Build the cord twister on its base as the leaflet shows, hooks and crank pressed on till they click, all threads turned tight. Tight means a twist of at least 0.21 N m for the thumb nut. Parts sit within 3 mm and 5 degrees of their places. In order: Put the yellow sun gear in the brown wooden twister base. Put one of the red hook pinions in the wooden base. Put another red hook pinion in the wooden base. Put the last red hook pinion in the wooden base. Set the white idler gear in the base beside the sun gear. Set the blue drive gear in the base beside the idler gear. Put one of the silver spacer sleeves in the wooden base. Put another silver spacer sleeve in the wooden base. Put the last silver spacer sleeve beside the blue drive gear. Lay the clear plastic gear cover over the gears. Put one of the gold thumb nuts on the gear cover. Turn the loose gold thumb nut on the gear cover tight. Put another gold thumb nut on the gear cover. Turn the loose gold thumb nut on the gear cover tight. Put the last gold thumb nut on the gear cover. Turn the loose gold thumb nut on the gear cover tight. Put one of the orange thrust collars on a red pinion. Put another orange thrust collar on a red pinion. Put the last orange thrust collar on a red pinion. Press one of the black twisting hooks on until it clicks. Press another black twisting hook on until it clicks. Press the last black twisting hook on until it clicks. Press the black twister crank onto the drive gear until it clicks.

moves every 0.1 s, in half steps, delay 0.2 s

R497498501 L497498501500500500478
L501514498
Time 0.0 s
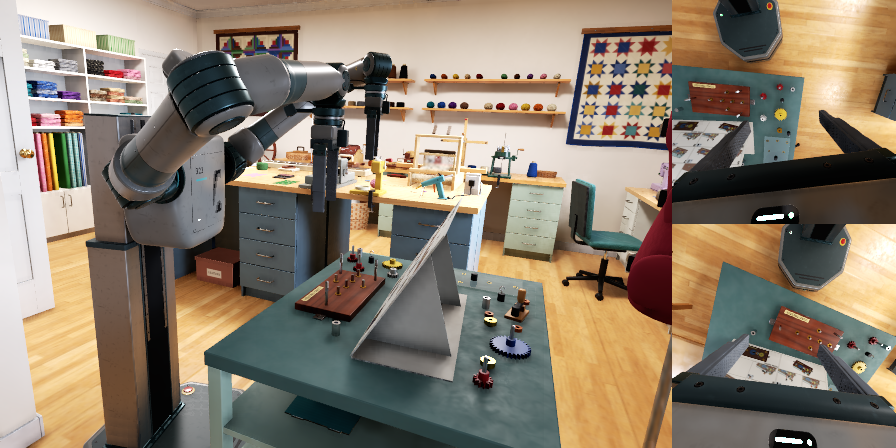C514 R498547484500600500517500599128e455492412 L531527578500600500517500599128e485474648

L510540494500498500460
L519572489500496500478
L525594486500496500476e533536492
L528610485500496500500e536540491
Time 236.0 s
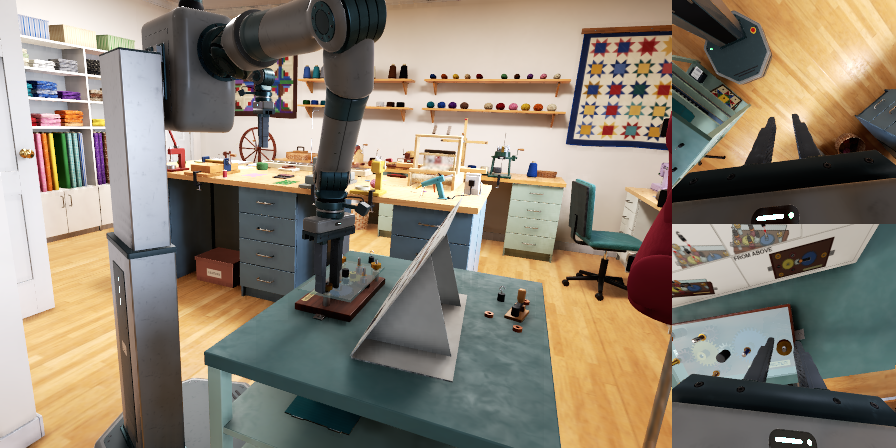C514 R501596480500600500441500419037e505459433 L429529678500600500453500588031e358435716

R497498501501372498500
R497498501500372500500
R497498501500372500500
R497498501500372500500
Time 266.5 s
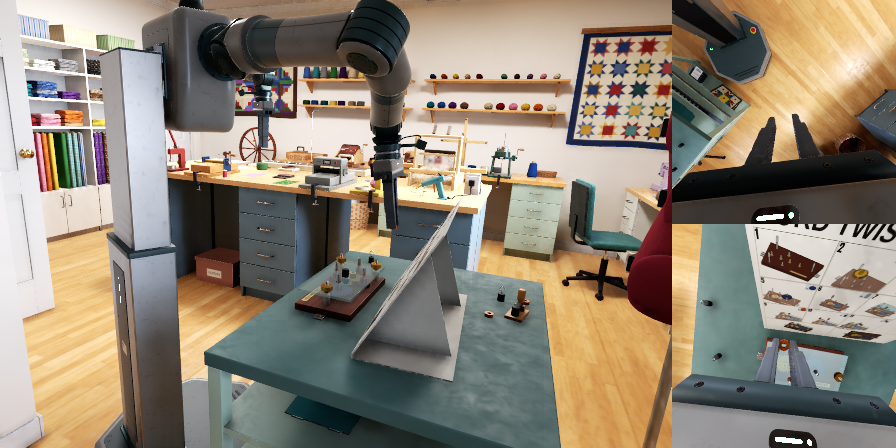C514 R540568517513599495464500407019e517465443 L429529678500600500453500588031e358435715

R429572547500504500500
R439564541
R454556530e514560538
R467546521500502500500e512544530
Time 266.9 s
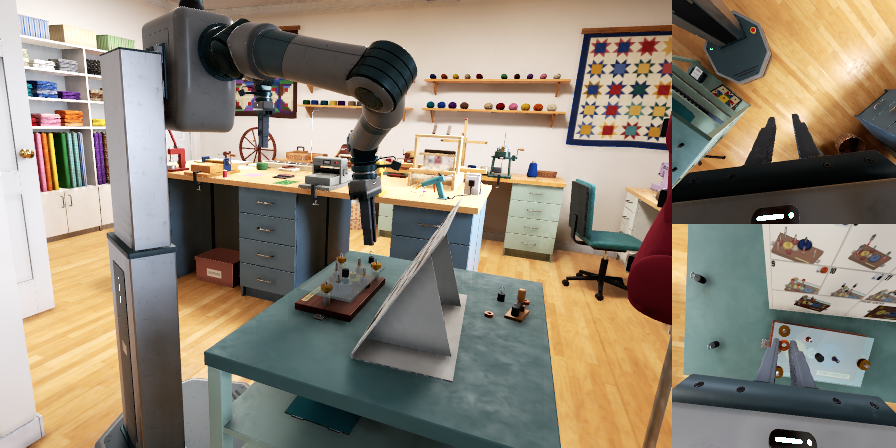C514 R528582526513599494461500408019e522480451 L429529678500600500453500588031e358435715

R480528513
hold
hold
hold
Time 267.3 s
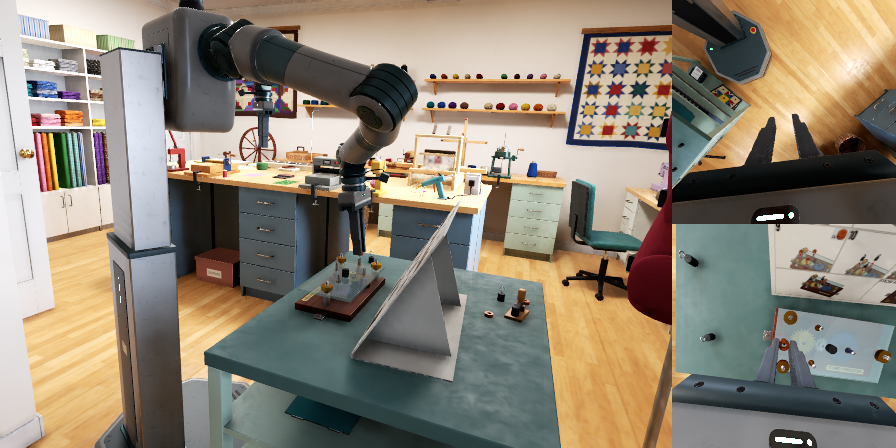C514 R522589530513599494460500408019e524489457 L429529678500600500453500588031e358435715

hold
hold
R499498497
hold
R499500497
hold
hold
R498498499
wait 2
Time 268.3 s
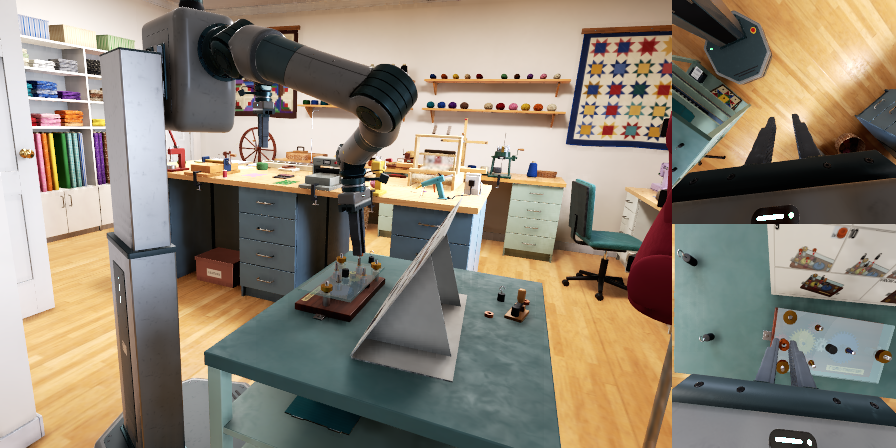C514 R522589530513599494460500408019e524489457 L429529678500600500453500588031e358435715

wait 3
R498502499
R497504501
R497508501
R497508501
R498510499
R498510499
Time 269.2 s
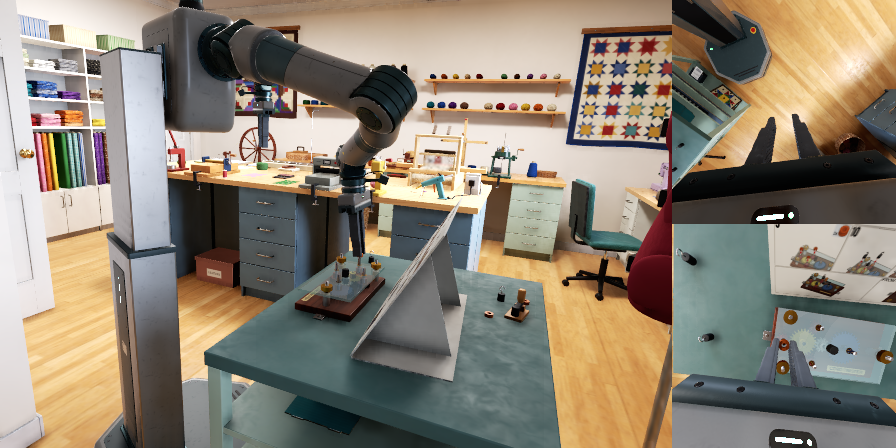C514 R522591530513599494460500408019e524489457 L429529678500600500453500588031e358435715

R498508499
hold
R497502501
hold
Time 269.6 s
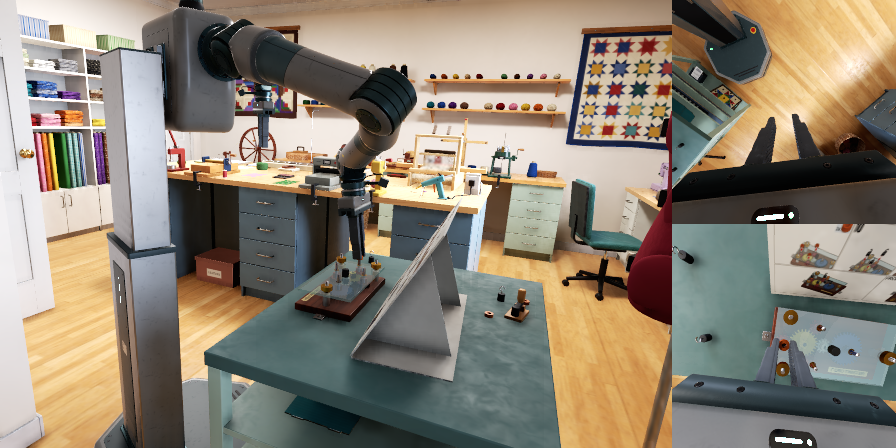C514 R522592530513599494460500408019e524490457 L429529678500600500453500588031e358435715

hold
hold
R498508499
R498516499
R498520499
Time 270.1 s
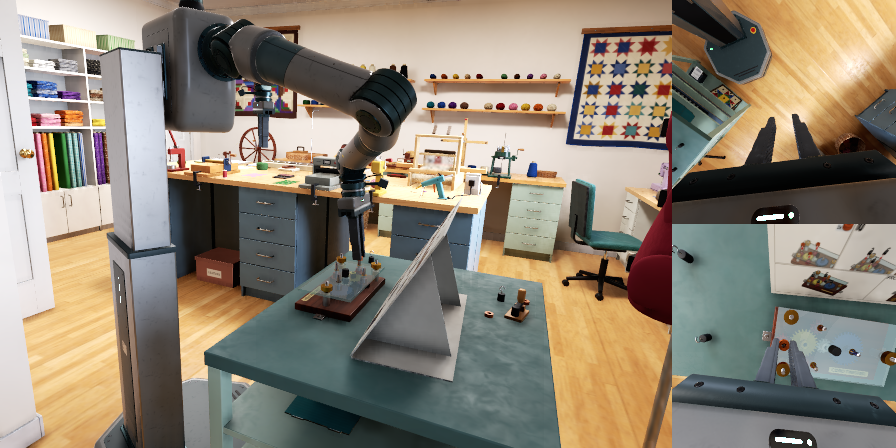C514 R522593530513599494460500408019e524491458 L429529678500600500453500588031e358435715

R498518499
R499512497
R498506499500500500514
R498500499
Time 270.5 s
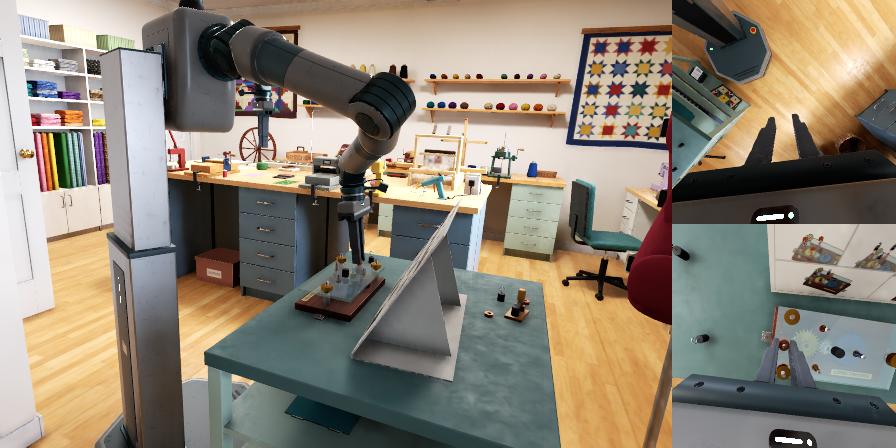C514 R522596530513599494460500408019e524492458 L429529678500600500453500588031e358435715

hold
hold
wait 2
R501470498
R505442494
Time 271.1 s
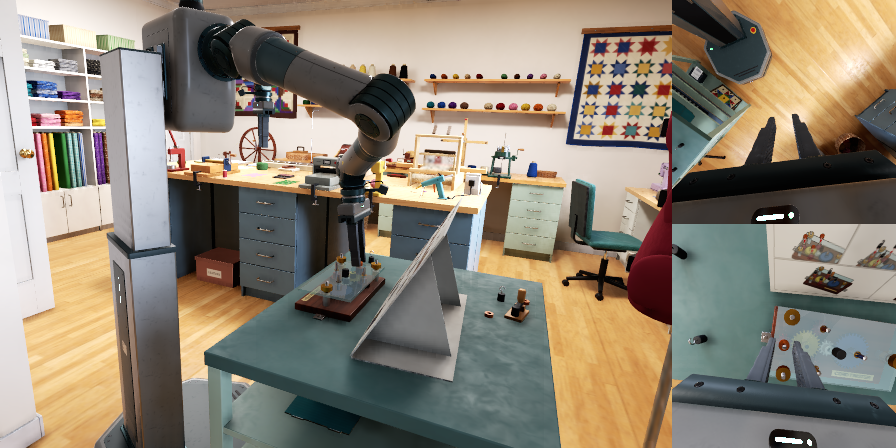C514 R522597530513599494460500408033e524493458 L429529678500600500453500588031e358435715

R523418485502500501500
R538410474502500501507
R559406462503500504500
R570406454
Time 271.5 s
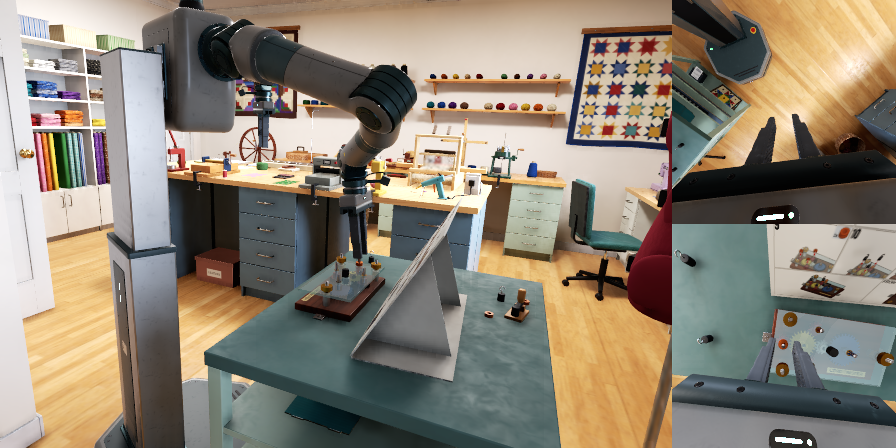C514 R524589529513599494460500408033e524488456 L429529679500600500453500588031e358435715

R579406450502500505500
R580406451
R581406449503500504500
R581406449501500503500
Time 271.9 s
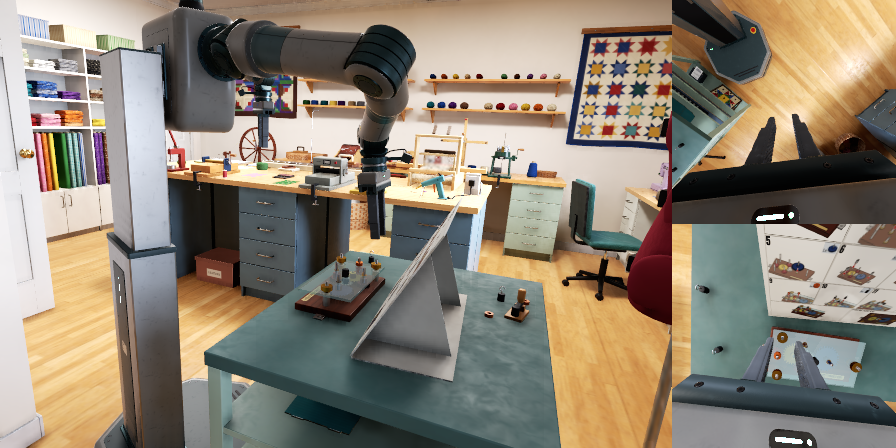C514 R536573522511599495460500408040e520472447 L429529678500600500453500588031e358435715

R581406449501500503500
R581406449501500503500
R581408449503500504500
R581408449503500504500
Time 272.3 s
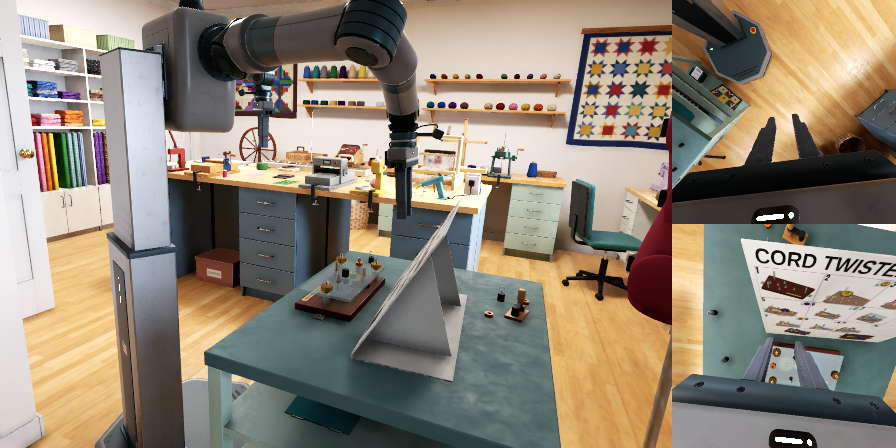C514 R551556513508600496460500408040e515461441 L429529678500600500453500588031e358435715

R581414449502500505500
R585420446
R588446444501500503500
R591474443501500503500
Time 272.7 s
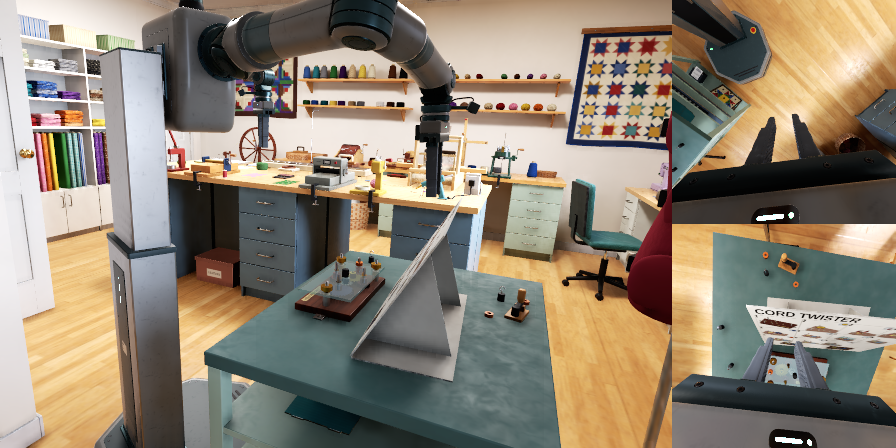C514 R566540504506600498461500408040e512456438 L429529678500600500453500588031e358435715

R581518449501500503500
R571556457501500503500
R553594466
R540614473
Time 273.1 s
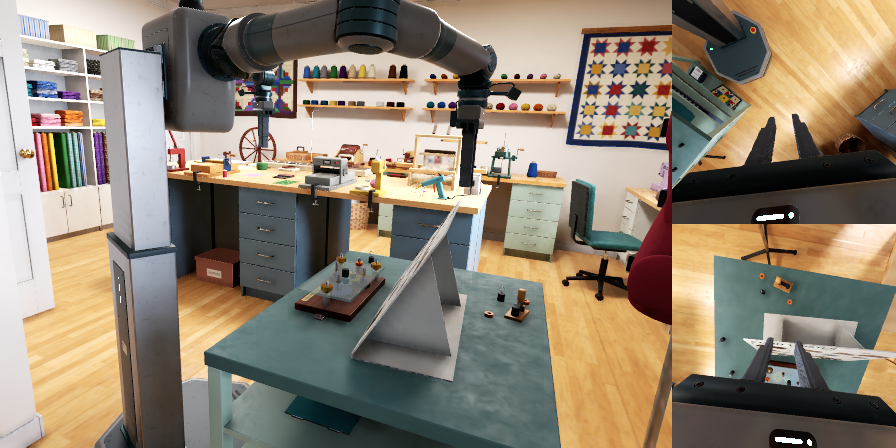C514 R582534494503600499461501408040e514458440 L429529678500600500453500588031e358435715

R530624479498500499500
R525628481
R524632483e529552537
R524632483
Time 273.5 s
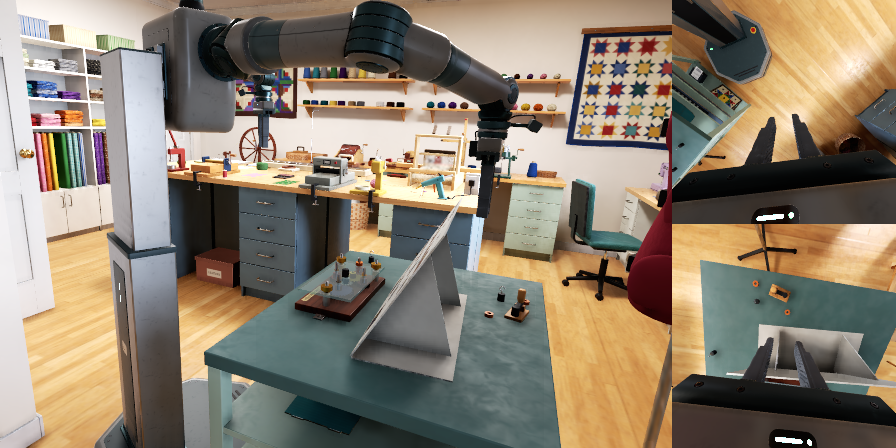C514 R591553489501600500461500408040e519465445 L429529678500600500453500588031e358435715

R525628486501500498500
R521626486500500500500
R516618486
R513606488
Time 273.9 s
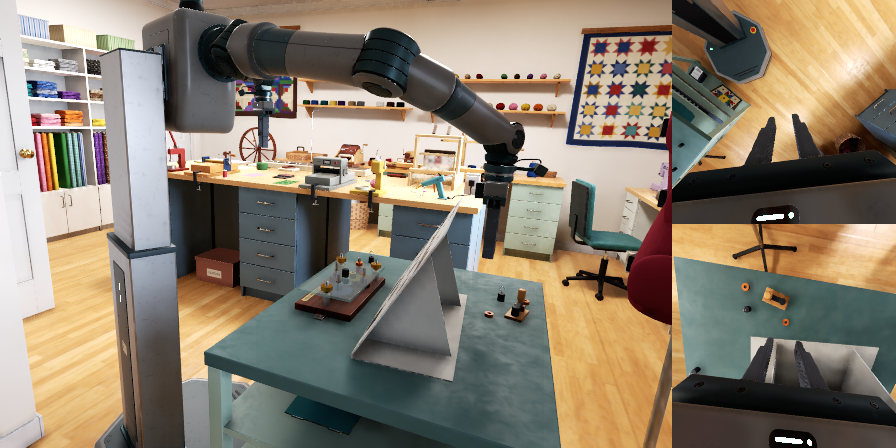C514 R596576486500600500461500408040e524475452 L429529678500600500453500588031e357435715

R508588493
R504568496
R501542498
hold
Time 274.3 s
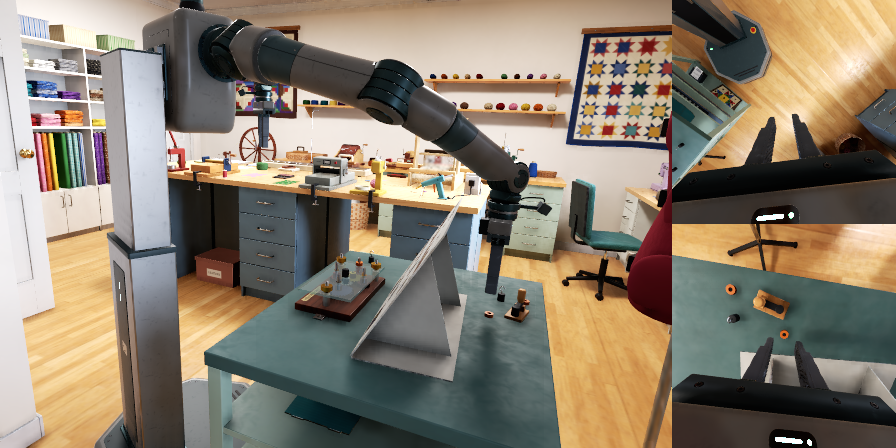C514 R599595484499600500460500408040e528487460 L430529678500600500453500588031e357435715

hold
hold
R496496498
hold
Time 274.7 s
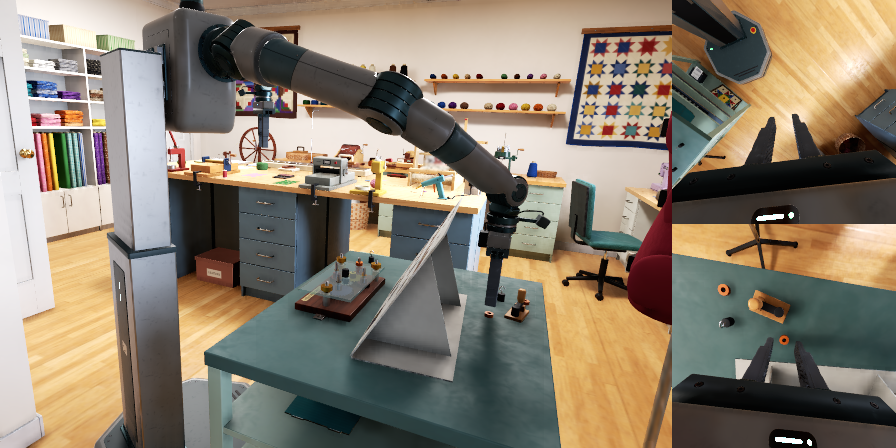C514 R599601483500600500461500408040e528490463 L429529678500600500453500588031e357435715

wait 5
R497496501
hold
hold
R497510501
R496524500
R495534502
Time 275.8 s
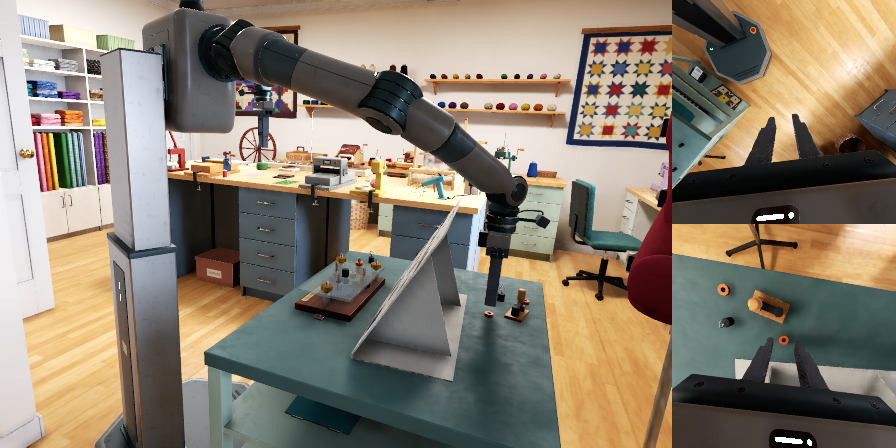C514 R599601483500600500461500408040e528490463 L429529678500600500453500588031e357435715

R497536501
R499530502
R497524501
hold
